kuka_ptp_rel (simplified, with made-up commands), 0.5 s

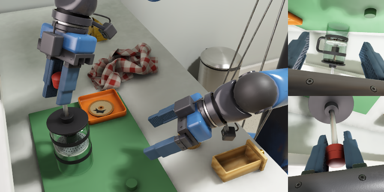R joints -29 53 57 1 -84 -2, 708 131 218, 37 22 -90, -51 86 0, 27. L joints 13 -7 114 37 -66 -45, 536 197 102, 71 -40 -59, 49 87 0, 86. Torso joints 638. Base. Camera 746 624 579, -31 -72 -62, -92 39 1

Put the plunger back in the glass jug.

R: PTP_REL {A1 -0.03, A2 -1.54, A3 -4.51, A4 0.02, A5 5.94, A6 -0.07}
R: GRIP(47.3)
L: PTP_REL {A1 0.00, A2 0.04, A3 -0.07, A4 0.00, A5 0.01, A6 -0.01}
